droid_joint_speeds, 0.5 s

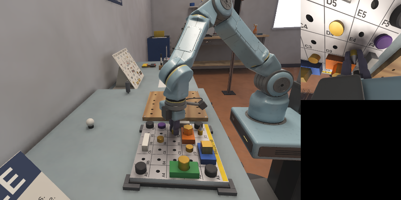R joints -7 40 41 102 -49 59 17, 482 288 24, 0 -1 -100, 51 -86 1, 14. Torso joints 464. Base. Camera 489 820 359, 13 -92 -38, -99 -12 -5

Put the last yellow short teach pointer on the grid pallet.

[0.00, 0.00, 0.00, 0.00, 0.00, -0.01, 0.01, 0.59, 0.000, 0.000, 0.000, 0.000]
